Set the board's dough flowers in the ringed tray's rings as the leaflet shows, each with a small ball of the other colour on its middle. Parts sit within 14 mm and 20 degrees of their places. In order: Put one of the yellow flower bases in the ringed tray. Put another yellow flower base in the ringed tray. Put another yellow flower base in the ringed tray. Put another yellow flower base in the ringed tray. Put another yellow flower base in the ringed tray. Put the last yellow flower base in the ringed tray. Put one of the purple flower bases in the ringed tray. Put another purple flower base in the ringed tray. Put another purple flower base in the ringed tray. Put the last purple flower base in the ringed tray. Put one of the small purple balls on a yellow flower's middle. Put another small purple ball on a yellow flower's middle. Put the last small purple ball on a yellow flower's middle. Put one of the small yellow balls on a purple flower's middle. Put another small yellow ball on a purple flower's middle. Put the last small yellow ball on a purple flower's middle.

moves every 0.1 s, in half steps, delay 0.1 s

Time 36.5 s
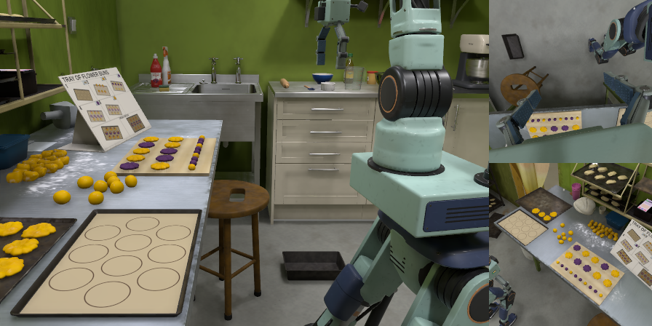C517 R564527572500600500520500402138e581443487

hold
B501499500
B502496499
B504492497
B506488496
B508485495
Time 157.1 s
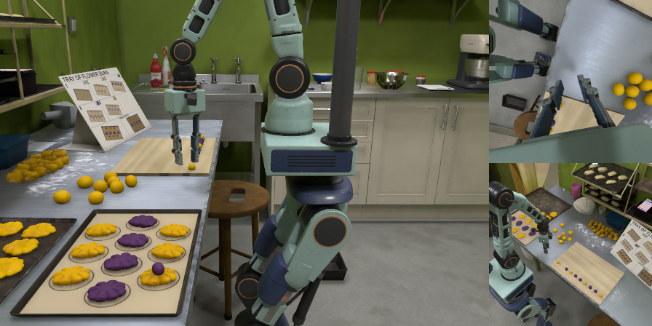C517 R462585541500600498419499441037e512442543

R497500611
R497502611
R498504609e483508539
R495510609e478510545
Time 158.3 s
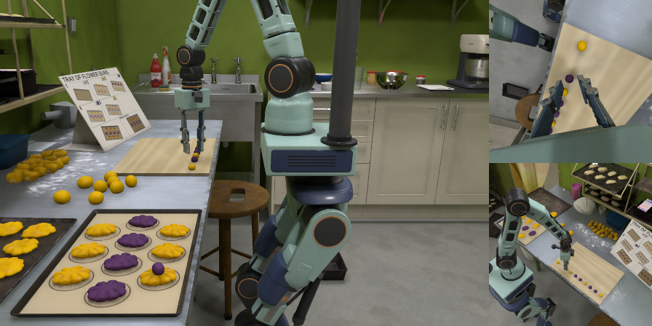C517 R461590585500600500419500441037e503447561

R500502500
R500516503
R500532503
R499536501
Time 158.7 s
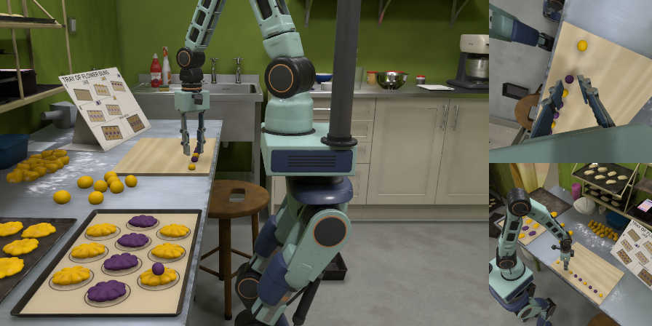C517 R461593585500600500419500441037e502448562

R500530500500500500481
R500520500
hold
R500502500
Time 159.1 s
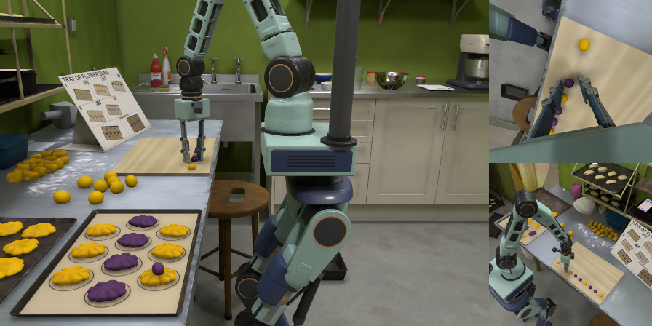C517 R461598586500600500419500441037e497451565

hold
hold
hold
hold
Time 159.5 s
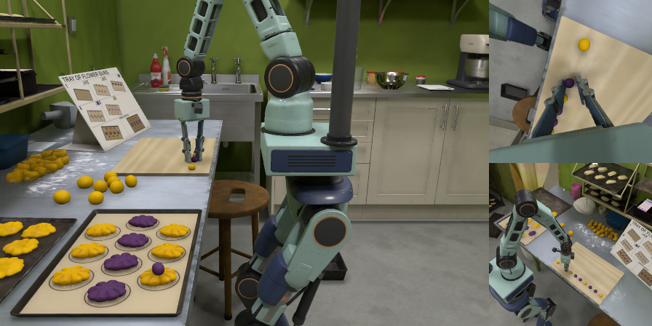C517 R461598585500600500419500441021e497451565

R500498500
R500486500
R500472500
R500456500
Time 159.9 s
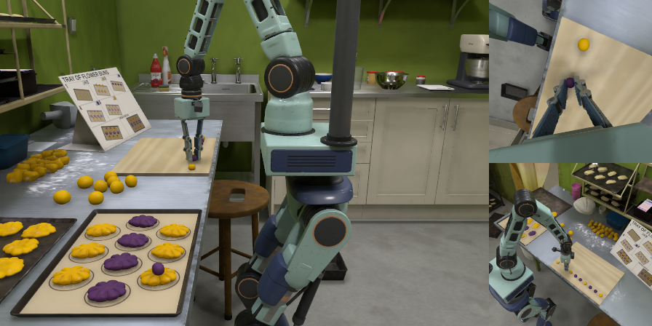C517 R461596585500600500419500441018e497450565

R500450500
R500466500
hold
hold
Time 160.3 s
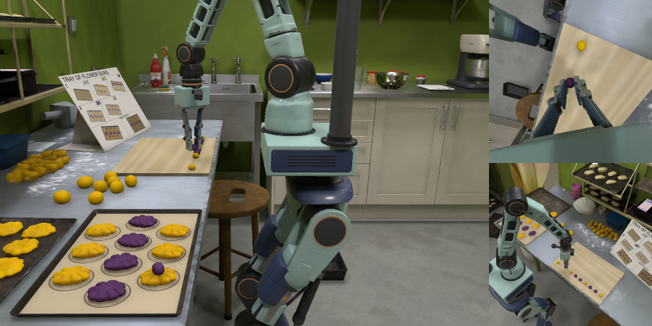C517 R461588585500600500419500441018e505446560

hold
hold
R496490483
R493482461
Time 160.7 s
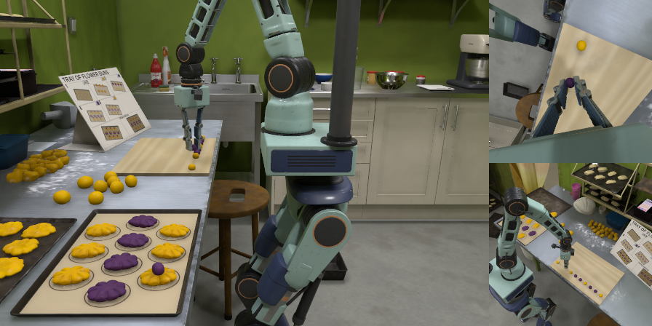C517 R461588585500600500419500441018e504446560

R485484427
R480490403
R476494389
R478496388
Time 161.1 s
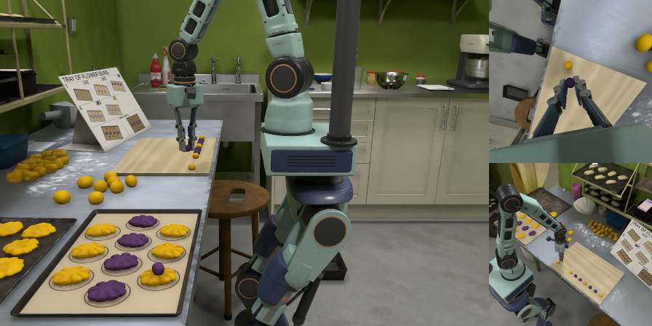C517 R457585568500600500419501441018e507444553

R478500388
R476500389
R476500389
R476500386
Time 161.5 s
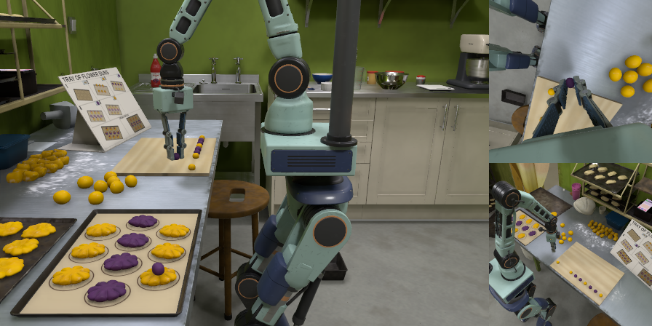C517 R453585544501600501419501441018e506444546

R478500388
R479500389
R476500386
R475500388
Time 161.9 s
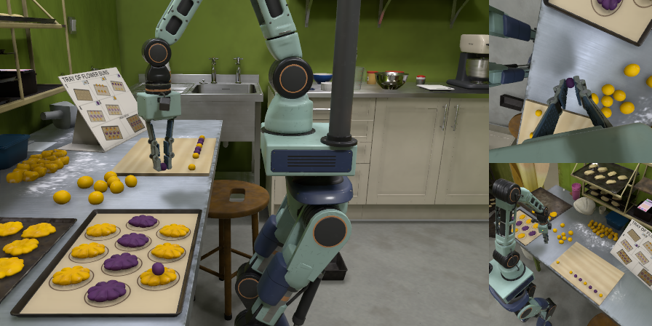C517 R448585519501600501419501441018e500446539

R476500389e466518466
R478500388e464520465
R478500391
R476500389
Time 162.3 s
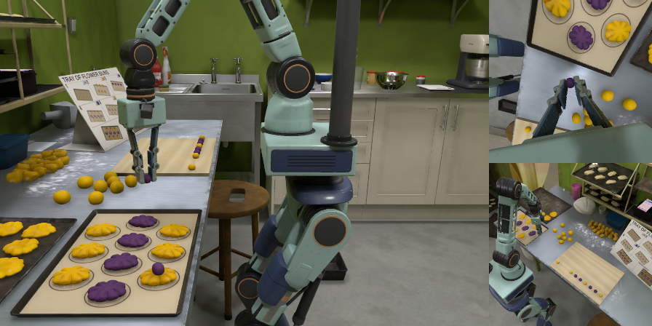C517 R443585495501600501419501441018e493450530

R475500388
R478500391
R476500389
R478500388
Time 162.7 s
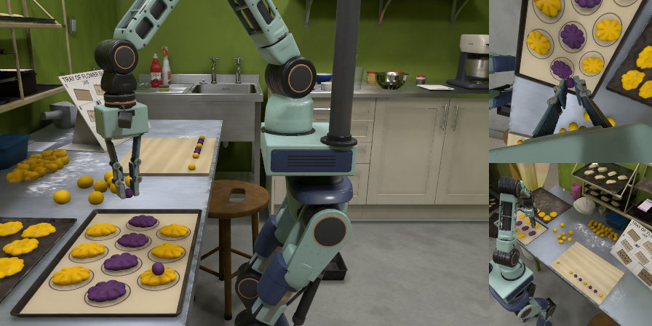C517 R438585471501600501419501441018e486456519

R478500391
R478500388
R476502389
R476504389
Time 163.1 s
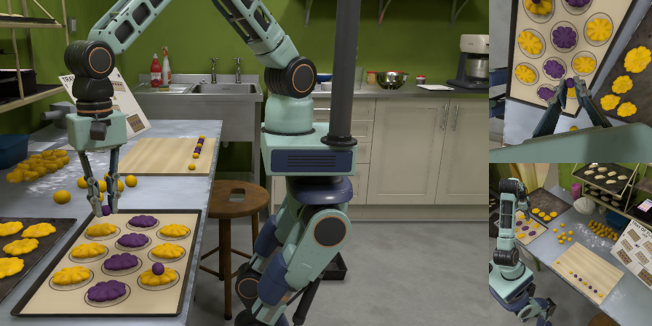C517 R433585446501600501419501441018e480466505

R478510391e477570439
R480518395e479578440
R482536413
R487550443
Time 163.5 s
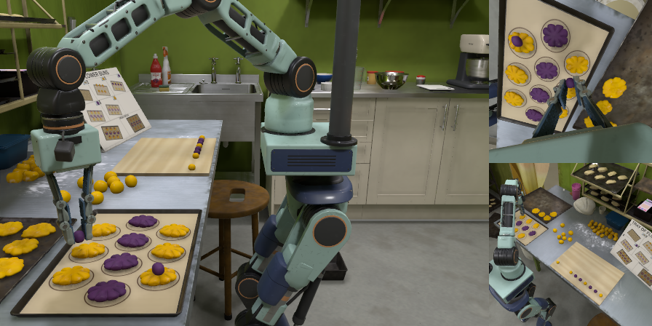C517 R429588423501600501420502441018e476483491

R492546471
R494534492
R497518500
R499508501499500501514
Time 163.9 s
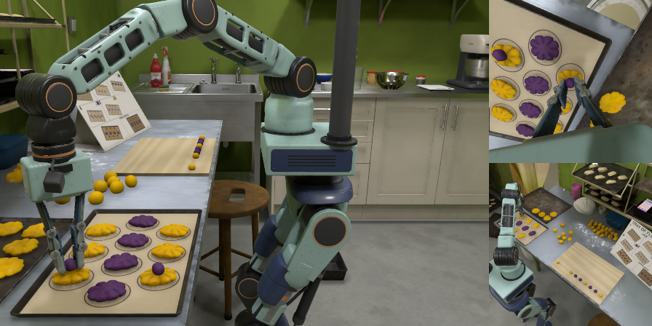C517 R427597418501600501419501441018e474494484

hold
hold
hold
hold
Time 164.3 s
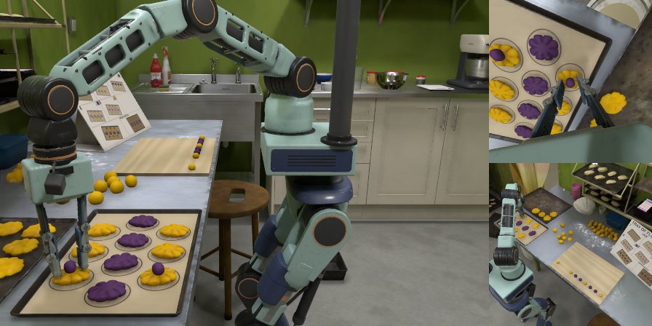C517 R427597418500600500419500441032e474494484

hold
R500480500
R503460506
R507448534
R510450566500500500504
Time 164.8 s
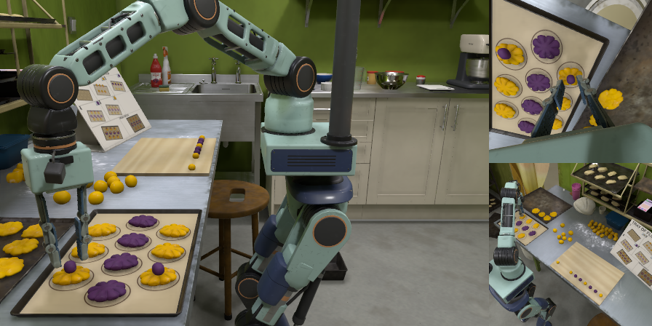C517 R428592419500600500420500441032e474491485

R514462591
R519482601
R520494605
R519496610
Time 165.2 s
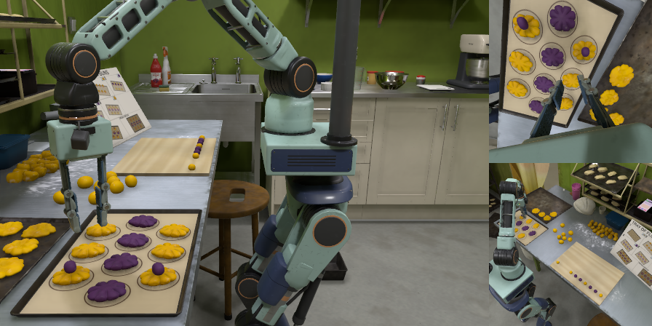C517 R431585439499600500419499441036e478474498

R521498608
R519500607e517456564
R519500607
R519500610
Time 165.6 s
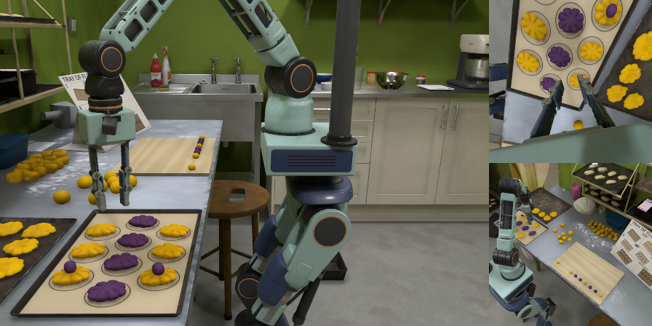C517 R435585463499600500419499441036e482462512

R519500607
R519500604
R519500607
R519500610
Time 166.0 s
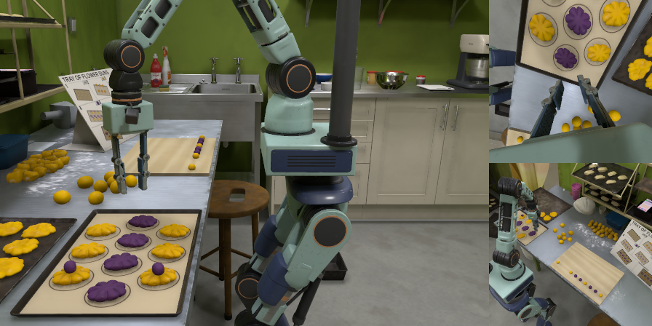C517 R439585486500600500420500441036e488454524

R519500610
R521500608
R519500607
R519500610
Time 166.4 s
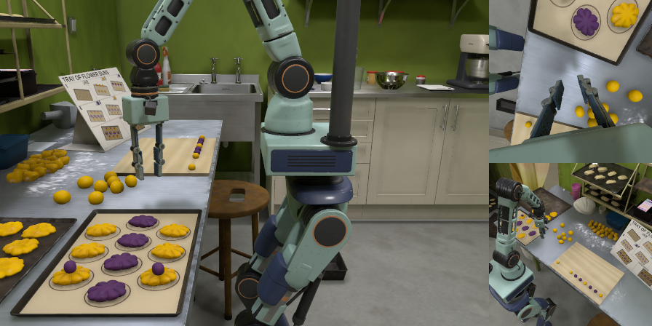C517 R444585510500600500419500441036e495449534

R519500610
R521500608
R519500607
R519500607
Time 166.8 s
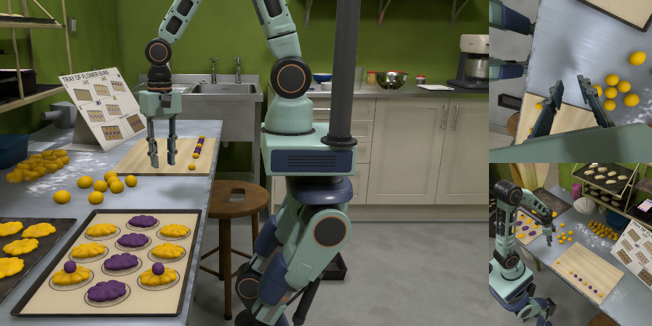C517 R448585533500600499419499441036e501446542

R521500611
R519500610
R519500610
R519500607
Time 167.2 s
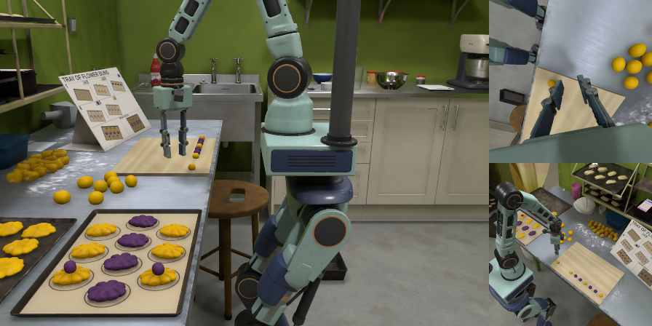C517 R452585557500600499419499441036e504445549

R521500608e505504539
R521502608
R519502610
R519504604
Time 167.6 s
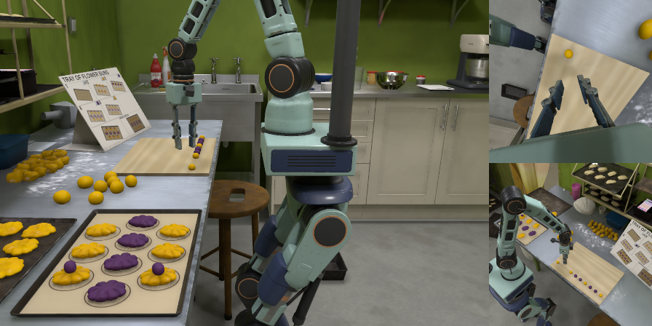C517 R456585581500600499419499441036e505445558

R519508604
R517514600
R513522574
R506524538
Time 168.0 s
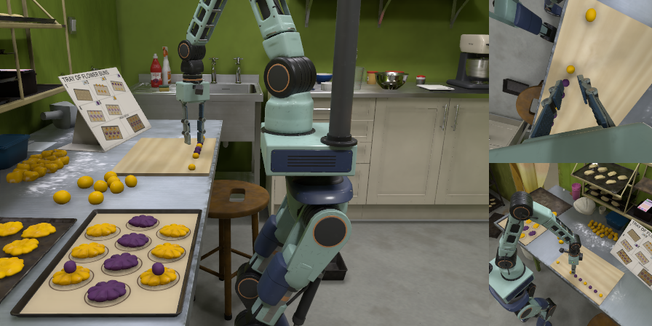C517 R460588603500600499419499441036e504449567

R502516515
hold
hold
hold
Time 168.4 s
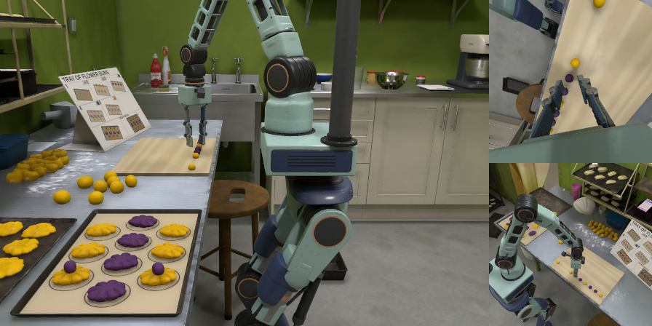C517 R461590606500600500419500441036e501451572

hold
R500516500
R500532500
R499538501
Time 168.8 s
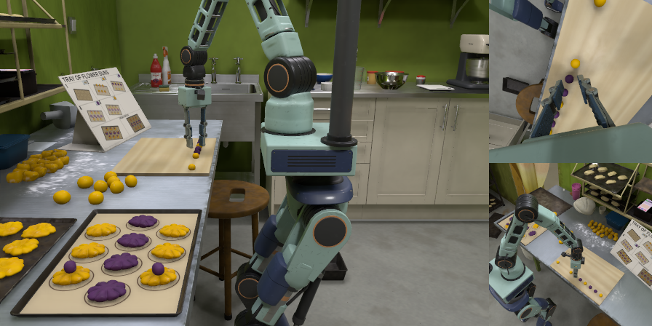C517 R461593606500600500419500441036e501451572

R500532500500500500482
R500520500
R500508500
hold
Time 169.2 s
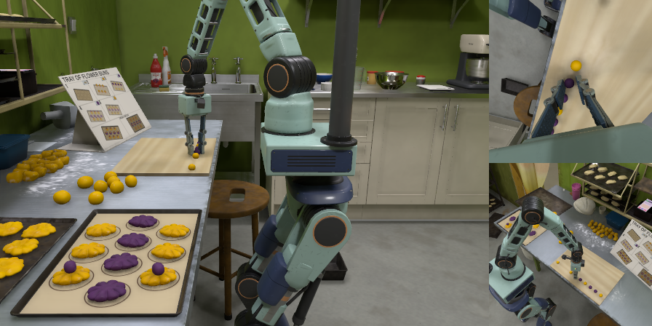C517 R461598606500600500419500441022e497454575

hold
R500500500
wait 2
R500498500
R500486500
R500472500
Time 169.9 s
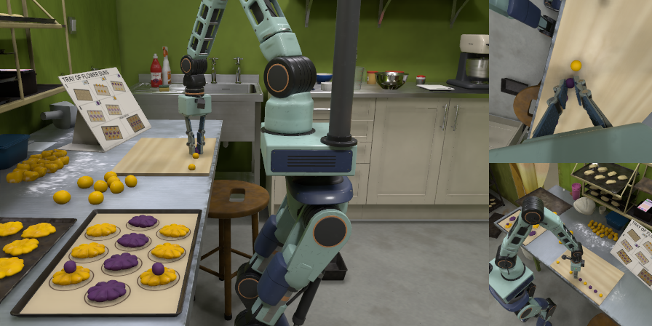C517 R461598606500600500419500441018e497454575

R500456500
R500450500
R500466500
hold
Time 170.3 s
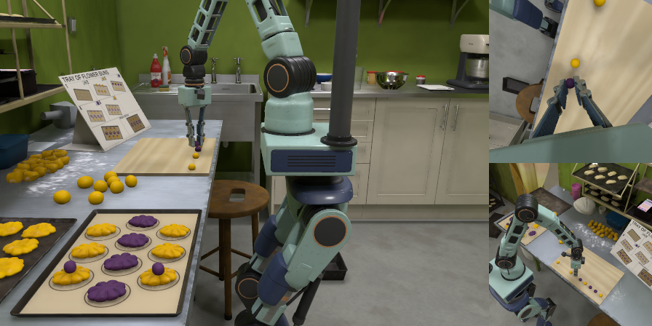C517 R461590606500600500419500441018e502450571

hold
hold
R502490483
R501482460
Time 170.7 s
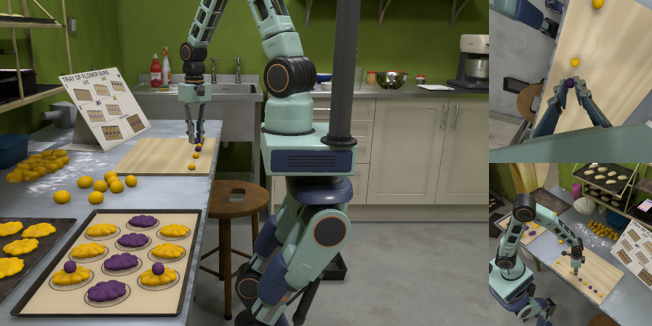C517 R461588606500600500419500441018e502450570

R501482428
R503490405
R502494394
R502498391
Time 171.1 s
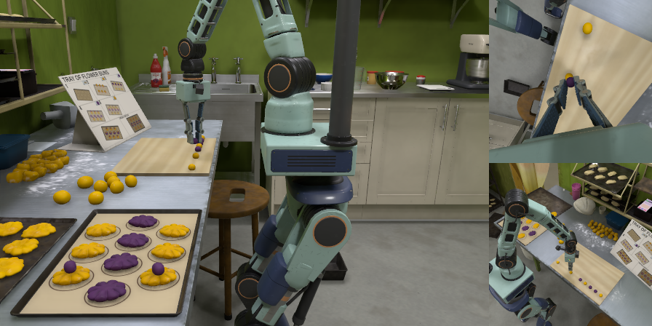C517 R461585592500600500419500441018e506446562

R502500388
R502500388
R503500387
R503500389
